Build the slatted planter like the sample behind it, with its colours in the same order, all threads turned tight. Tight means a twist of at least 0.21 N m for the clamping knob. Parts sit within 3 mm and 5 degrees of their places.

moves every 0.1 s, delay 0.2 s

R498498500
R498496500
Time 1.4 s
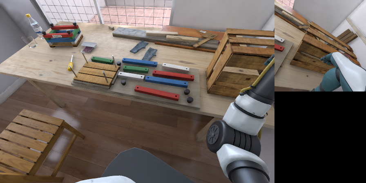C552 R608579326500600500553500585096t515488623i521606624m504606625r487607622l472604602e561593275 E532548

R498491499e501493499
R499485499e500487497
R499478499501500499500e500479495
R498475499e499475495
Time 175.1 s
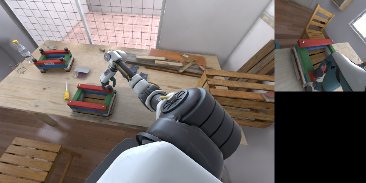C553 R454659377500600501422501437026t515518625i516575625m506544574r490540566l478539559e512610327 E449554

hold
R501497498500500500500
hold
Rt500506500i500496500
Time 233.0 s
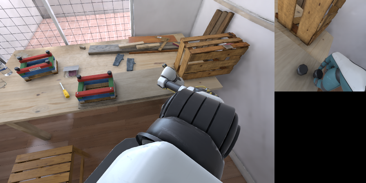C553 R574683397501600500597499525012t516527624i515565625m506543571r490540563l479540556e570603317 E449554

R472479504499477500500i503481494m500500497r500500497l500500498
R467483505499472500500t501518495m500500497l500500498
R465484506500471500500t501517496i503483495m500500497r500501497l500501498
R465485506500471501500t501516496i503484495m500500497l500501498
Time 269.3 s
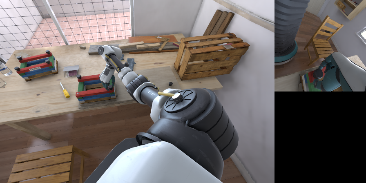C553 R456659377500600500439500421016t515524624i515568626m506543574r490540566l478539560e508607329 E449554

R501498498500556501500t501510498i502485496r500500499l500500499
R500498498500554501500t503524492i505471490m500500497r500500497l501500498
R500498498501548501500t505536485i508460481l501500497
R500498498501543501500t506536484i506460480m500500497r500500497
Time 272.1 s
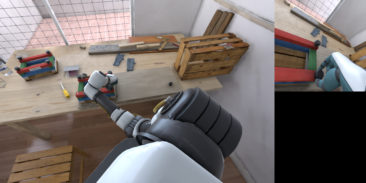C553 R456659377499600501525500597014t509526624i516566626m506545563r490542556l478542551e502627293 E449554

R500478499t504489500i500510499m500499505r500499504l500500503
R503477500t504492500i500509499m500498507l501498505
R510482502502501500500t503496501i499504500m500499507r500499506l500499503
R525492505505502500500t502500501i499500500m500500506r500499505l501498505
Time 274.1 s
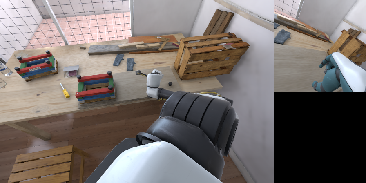C553 R535666398498598520543483589028t515517624i515577625m506543574r490540566l479539560e581596312 E449554

R556508516490503499500
R553508515490503499500
R546509513492503499500
R530512509495502499500
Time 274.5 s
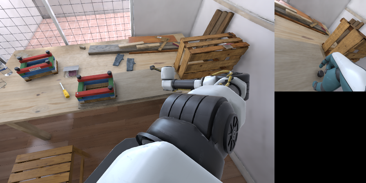C553 R557670405499600506547495588028t515517624i515577625m506543574r490540566l479539560e584581320 E449554

R514515503
R502511499499500499500
R499504498
hold
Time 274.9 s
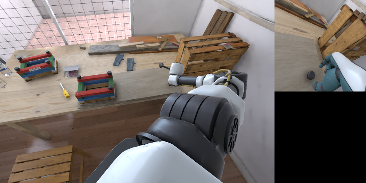C553 R568676408500600500549501587028t515517624i515577625m506543574r490540566l479539560e581588318 E449554

hold
hold
hold
hold
hold
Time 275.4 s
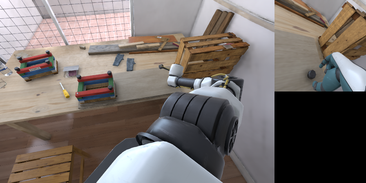C553 R568676408500600499549500587028t515517624i515577625m506543574r490540566l479539560e581589318 E449554

R499497500
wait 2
R499498499
hold
R498502500t500503500i500497500
R498509502501500500500t501511498i501489498m500500498r500500498l500500498
R497516503501499500500t500505500i500496500m500500499r500500499l501500500
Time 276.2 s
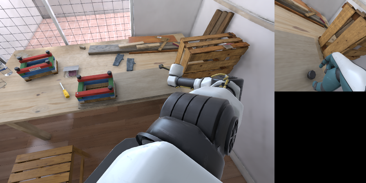C553 R568677408500600499549500587027t515518624i515576625m506543574r490540566l479539560e581590318 E449554

R497519502t501512498i501489498m500500498r500500498l500500498
R498518501t499496501i499504501m500500501r500500501l500500501
R499515500l500500501
R499510499
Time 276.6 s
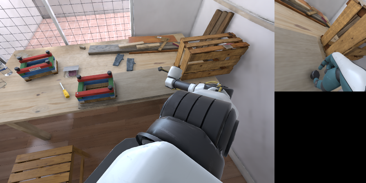C553 R568684409500600500548500588012t516528623i516567624m506543573r490540565l478539558e574600316 E449554

Rt500497500
hold
hold
hold
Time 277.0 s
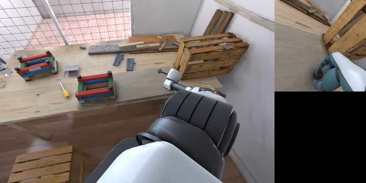C553 R568687409500600500548500588023t515520624i515573625m506543574r490540566l478539560e572603315 E449554

Rt500505500i500495500
hold
Rt500505500i500495500
Rt500504500i500495500
Rt500504500
Rt501506499i501493499
Rt502519494i503480493m500500498r500500498l500501498
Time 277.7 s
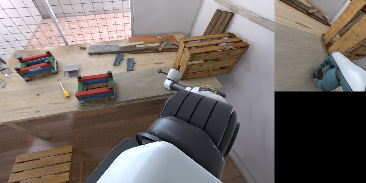C553 R568687409500600500548500588014t515526625i515567626m506543574r490540566l478539560e572603315 E449554

Rt503529489i505471488m500500497r500500497l501500497
R499497499t502524492i504476491m500500497r500500497l501501497
R499488499t502522493i504478492m500500497r500500497l501501497
R497477500t501521493i503479492m500500497r500500497
R489465504500498500500t502520494i502481493m500500497r500500497l500500498
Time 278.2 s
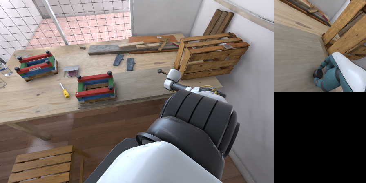C553 R568686409500600500548500588012t515527624i516566625m507544570r490540562l479540556e573602315 E449554

R479459507500495500500t502518494i502482494m500500497r500500497l500500498
R468456512500493500500t502517495i503483495m500500497l500500498
R462458514500492500500m500500497r500501497l500501498
R458458516500491500500t502519494i503482494m500500497l500501498
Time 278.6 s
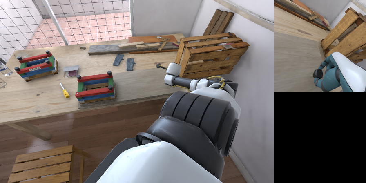C553 R561672412500600501543499590013t515527624i515566625m507544566r490540559l479540553e579590320 E449554

R458458516499491500500
R457459515499490500500
R457461513500487500500t502520494i502480493m500501499r500501499l500501499
R453466509500482500500
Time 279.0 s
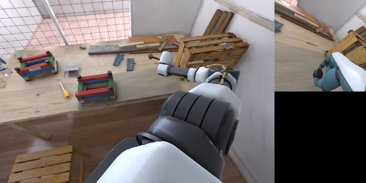C553 R545656418500600500531500595012t515527624i516566625m507544564r490541557l478541551e577584327 E449554

R451472504500477500500m500501499r500501499
R452481498500473500500r499501499
R456489494500471500500
R460495491500471500500
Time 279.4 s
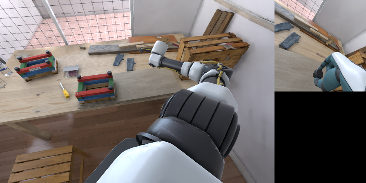C553 R526645421500600500503500600013t515527624i515566625m507545563r490542556l478542551e572585329 E449554

R461498489500470501500
R463499489500470501500t502519494i503481494
R462498489500470500500
R463499489500470500500
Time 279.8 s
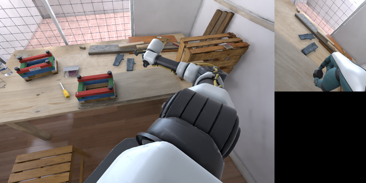C553 R511645417500600500463500593013t515527624i515566625m507545562r489543556l478542551e569590329 E449554

R462499488500470500500
R465499487500470500500
R467499485500470500500
R470499484501470500500
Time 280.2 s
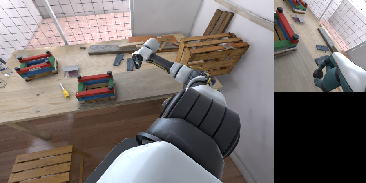C553 R496645413500600500429500571013t515527624i515566625m507545562r489543556l478542551e561596330 E449554

R472499482501470500500
R475499480500470500500
R477500478500470500500
R479500477500470500500
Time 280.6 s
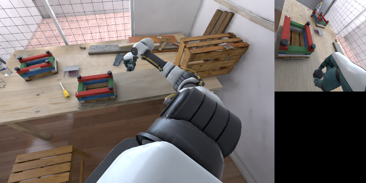C553 R485645406500600500407500537013t515527624i515566625m507545562r489543556l478542551e552600332 E449554

R480500477500470500500
R480500477500470500500
R479500477500470500500t501518495i503482494
R479500477500470500500
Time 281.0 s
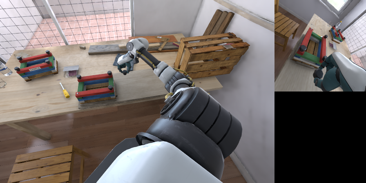C553 R477646398500600501400500497013t515527624i515566625m507545562r489543556l478542551e543602333 E449554

R479500478500470499500
R480500477500470499500
R479500477499470500500
R480500477499471500500
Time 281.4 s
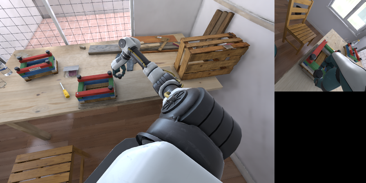C553 R469647389500600501410500457013t515527624i515566625m507545562r489543556l478542551e529604334 E449554

R481500479500473500500
R485499483500478499500
R490498487500485499500
R495498493500492500500
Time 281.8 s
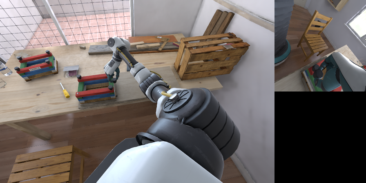C553 R462647381500600500431500427013t515527624i515566625m507545562r489543556l478542551e515604333 E449554

hold
hold
hold
hold
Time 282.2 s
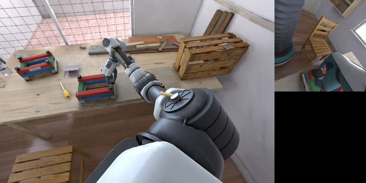C553 R461647380500600500437500422013t515527624i515566625m507545562r489543556l478542551e512604333 E449554

R500498498
B500500501
B503500509
B508499525
B514499542
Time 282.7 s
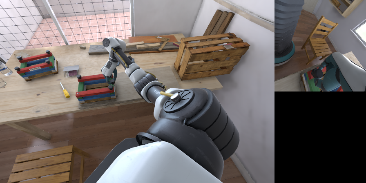C553 R460647380500600500437500423013t515527624i515566625m507545562r489543556l478542551e512604333 E449554

B518499556
R497500501500500499500 B521499564
B522499568
B522499565
